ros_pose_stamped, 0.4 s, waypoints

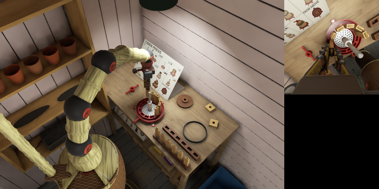R 519 -385 212, -2 1 -100, -100 -8 2, 13. Base. Camera -497 -314 1442, 61 -2 -79, -9 -99 -5
pose: {position: {x: 0.5187, y: -0.3846, z: 0.2117}, orientation: {x: 0.736, y: -0.677, z: -0.011, w: 0.001}}
gripper: {position: 0.0129}
base: {forward: 0.0000, left: 0.0000, turn_left: 0.000}

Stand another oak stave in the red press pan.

pose: {position: {x: 0.5165, y: -0.3834, z: 0.1686}, orientation: {x: 0.736, y: -0.677, z: -0.005, w: 0.001}}
gripper: {position: 0.0001}
